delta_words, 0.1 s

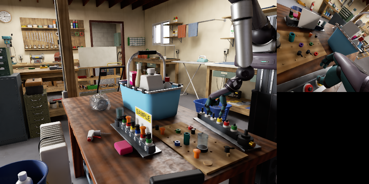R 386 328 905, 0 100 0, -88 0 48, 32, tips 15 23 124, 24 70 125, 6 71 126, -10 41 62, -21 39 58. Base. Camera 435, -1 22 97, 100 3 0

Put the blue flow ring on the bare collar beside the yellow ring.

R left 55 up 7 near 35 ccw 2 open 1t500499500i500500500m500500500r500500501l501500501 B500500500
